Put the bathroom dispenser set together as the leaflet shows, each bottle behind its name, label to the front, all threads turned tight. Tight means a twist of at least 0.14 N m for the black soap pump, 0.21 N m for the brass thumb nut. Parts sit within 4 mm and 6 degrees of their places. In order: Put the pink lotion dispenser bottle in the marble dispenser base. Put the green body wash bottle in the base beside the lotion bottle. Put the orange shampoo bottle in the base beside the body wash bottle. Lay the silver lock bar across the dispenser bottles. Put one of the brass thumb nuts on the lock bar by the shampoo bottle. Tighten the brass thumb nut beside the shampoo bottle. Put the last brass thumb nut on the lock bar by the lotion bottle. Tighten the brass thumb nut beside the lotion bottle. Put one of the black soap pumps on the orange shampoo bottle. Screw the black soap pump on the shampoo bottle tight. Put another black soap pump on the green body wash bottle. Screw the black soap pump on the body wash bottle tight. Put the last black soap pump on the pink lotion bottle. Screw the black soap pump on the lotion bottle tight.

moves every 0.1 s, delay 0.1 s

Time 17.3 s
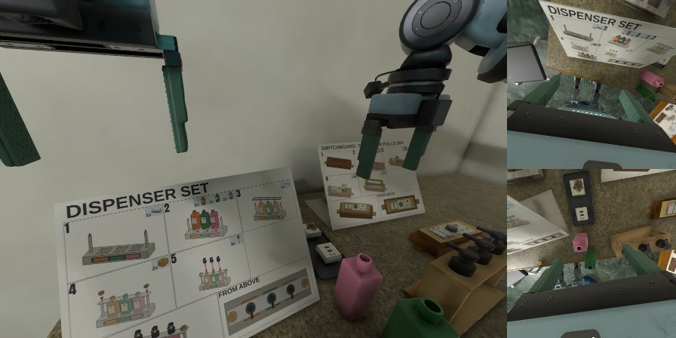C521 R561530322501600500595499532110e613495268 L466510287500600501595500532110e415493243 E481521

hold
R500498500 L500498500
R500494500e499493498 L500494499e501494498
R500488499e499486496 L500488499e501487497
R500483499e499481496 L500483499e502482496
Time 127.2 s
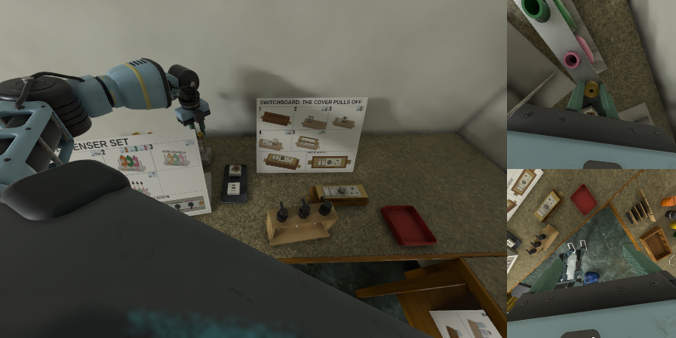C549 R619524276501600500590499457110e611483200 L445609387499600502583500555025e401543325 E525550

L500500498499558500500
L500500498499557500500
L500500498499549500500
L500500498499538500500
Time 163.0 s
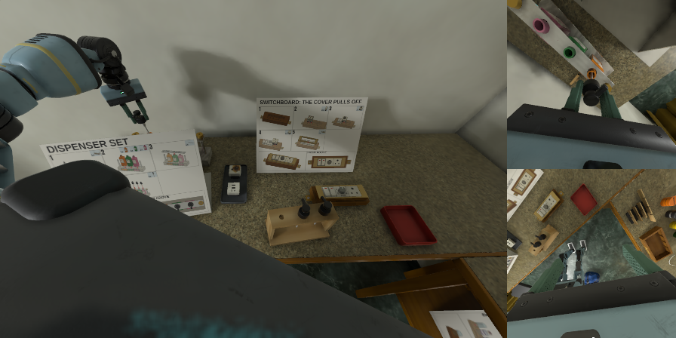C549 R619524276501600500590499457110e611483200 L395594387501600502415502447031e381538310 E525550

L500513500
L500506500
hold
hold
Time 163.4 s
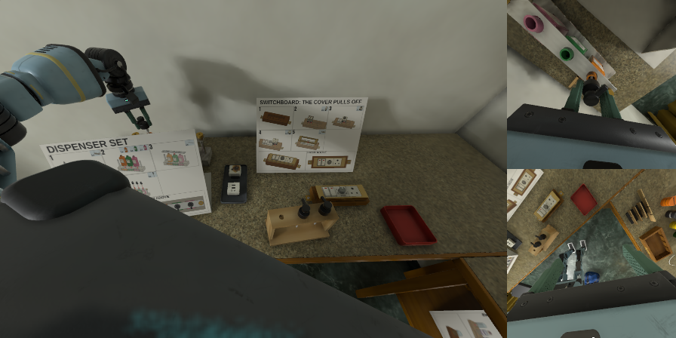C549 R619524276501600500590499457110e611483200 L395598387501600502415502447031e381539310 E525550

L500503500500499500500
L500507500500498500500
L500512500500498500500
L500515500500498500500e501500501
L500516500
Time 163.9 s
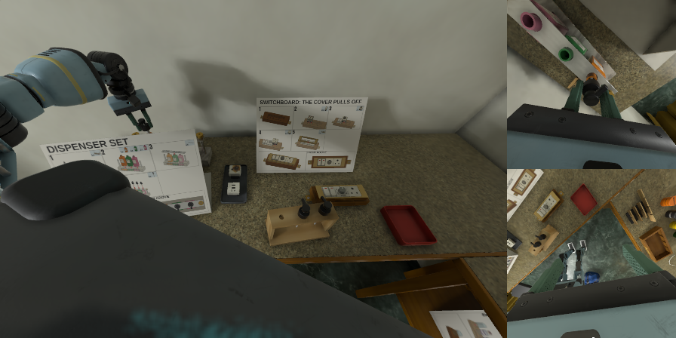C549 R619524276500600500590499457110e611483200 L395602387501600502416502445031e381540311 E525550

L500513500
L500511500
L500509500
L500507500
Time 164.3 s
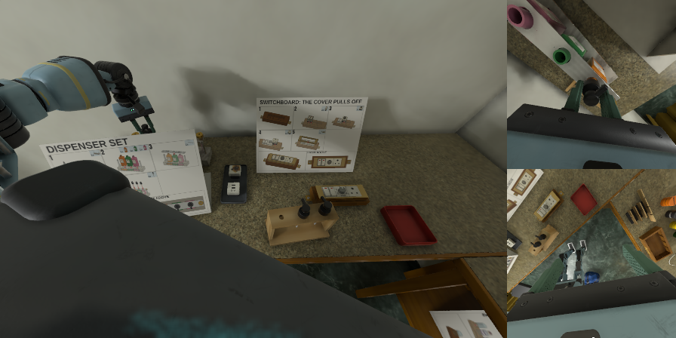C549 R619524276501600500590499457110e611483200 L395607387501600502417502445031e381541311 E525550

L500504500
hold
hold
hold
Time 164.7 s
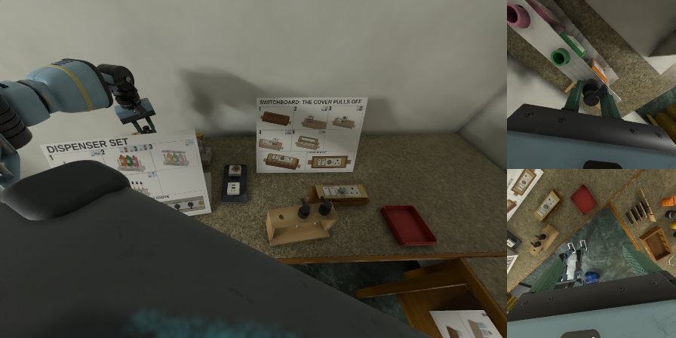C549 R619524276500600500590499457110e611483200 L395608387501600502417501445031e381541311 E525550

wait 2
L500502500500517500500
L500502500500536500500
L500501499500548500500
L499501499499555499500
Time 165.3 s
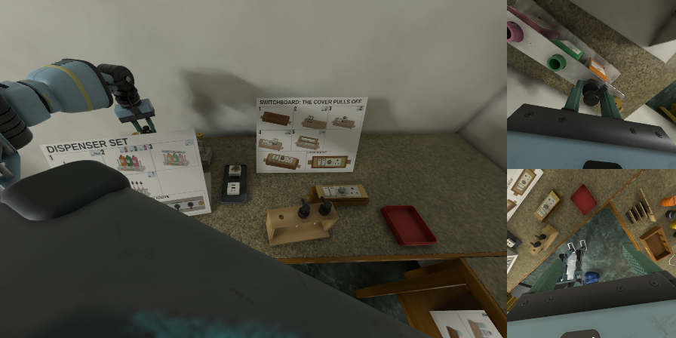C549 R619524276500600500590499457110e611483200 L395608387501600501403501476031e381542311 E525550

L499501500499558499500
L500500500499558500500e503498502
L500500499499557500500
L500500499499557499500
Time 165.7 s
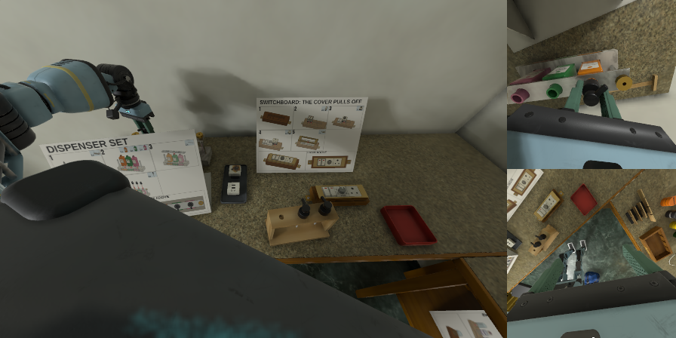C549 R619524276501600500590499457110e611483200 L394608387501600500418501557031e382542312 E525550

L501501499499557499500
L501500499499558500500
L500500499499559500500
L500500500499559499500e502498502
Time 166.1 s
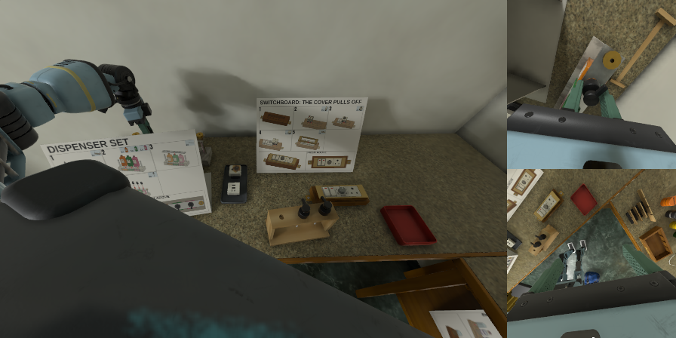C549 R619524276501600500590499457110e611483200 L395609387500600500489500599031e382543312 E525550

L500500500499560499500
L501500500499560500500
L500500499499560500500
L500500499499561500500
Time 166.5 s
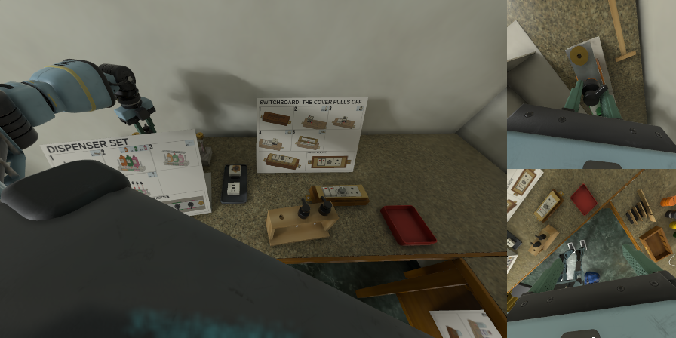C549 R619524276501600500590499457110e611483200 L395608387499600500570501571031e383542312 E525550

L500500499499556500500
L500500499499549500500
L500500499499533500500
L500500500500514500525
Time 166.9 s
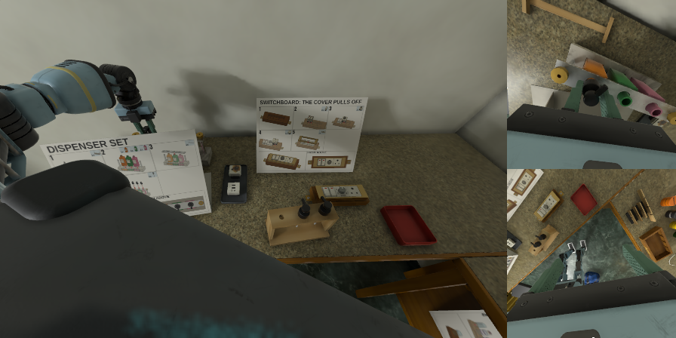C549 R619524276501600500590499457110e611483200 L395609387499600500600501502031e382543312 E525550

L500500500
L500500500499500500500
L500500500499500500500
L500500500500500500514
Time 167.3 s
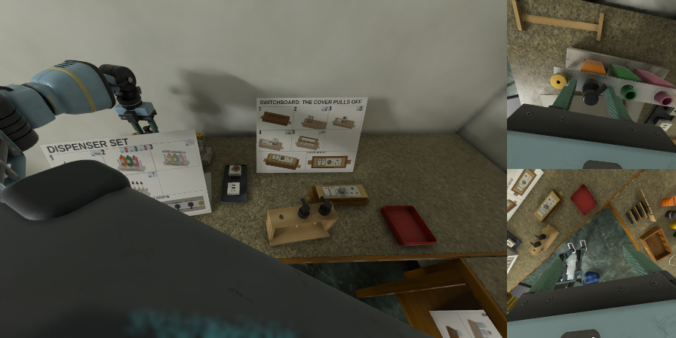C549 R619524276501600500590499457110e611483200 L395609387499600500600501496056e382543312 E525550

L500498500500491500500e500496500
L500494500500477500500
L499493500501462500500
L498494499501450500500
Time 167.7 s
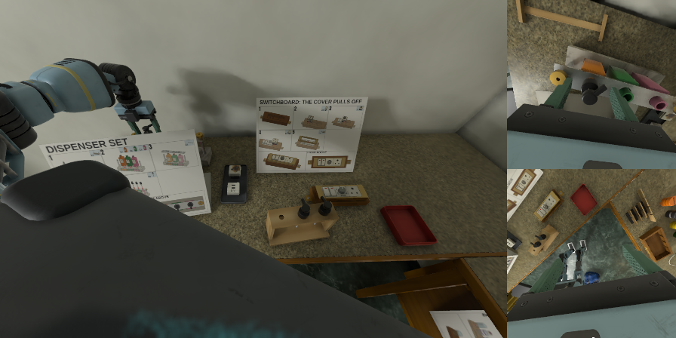C549 R619524276500600500590499457110e611483200 L395607387499600499598501519070e382542311 E525550

L500497499501444500500
L500499500501443500500
L500500500501443500500e499497499
L500500500500442500500
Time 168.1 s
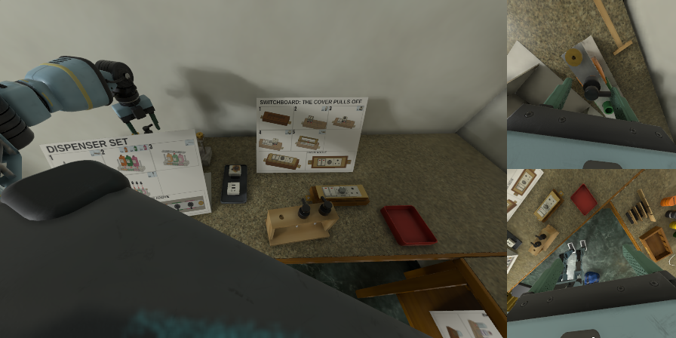C549 R619524276500600500590499457110e611483200 L394606387500600501554500584070e381541311 E525550

L500500500500442500500
L500501500500442500500
L500500500500442500500
L500500500500443501500
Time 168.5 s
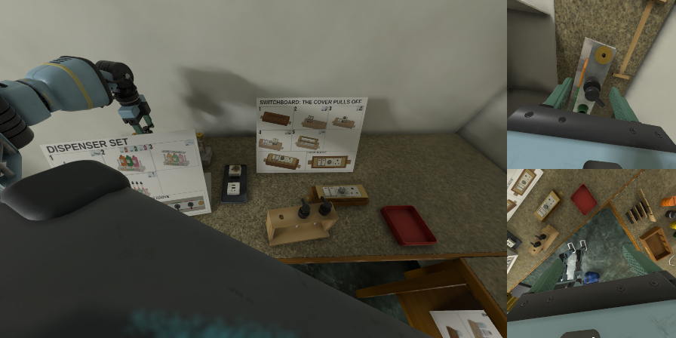C549 R619524276500600500590499457110e611483200 L395606387500600500471500596070e382542311 E525550

L500500500500443501500e501496500
L500500500500442500500
L500500501500442500500
L500501500500442501500
